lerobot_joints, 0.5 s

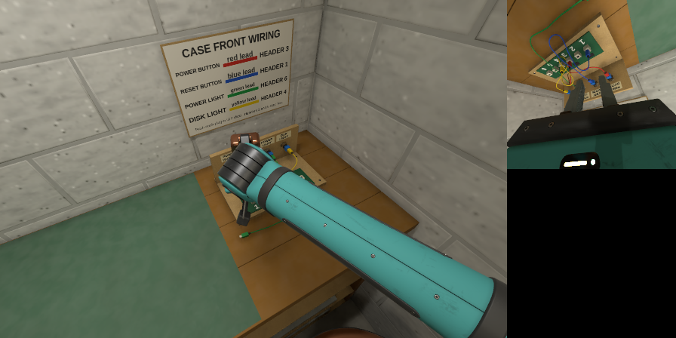R joints -34 -14 108 -26 60 48, 568 239 189, 58 -7 -81, 11 99 0, 28. Camera 161 283 658, 70 -10 -71, -19 -98 -5
{"j1.pos": -33.8, "j2.pos": -13.6, "j3.pos": 107.9, "j4.pos": -25.8, "j5.pos": 59.9, "j6.pos": 48.0, "grip.pos": 25}

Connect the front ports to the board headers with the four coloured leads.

{"j1.pos": -44.9, "j2.pos": -13.3, "j3.pos": 108.4, "j4.pos": -32.0, "j5.pos": 68.2, "j6.pos": 66.7, "grip.pos": 25}
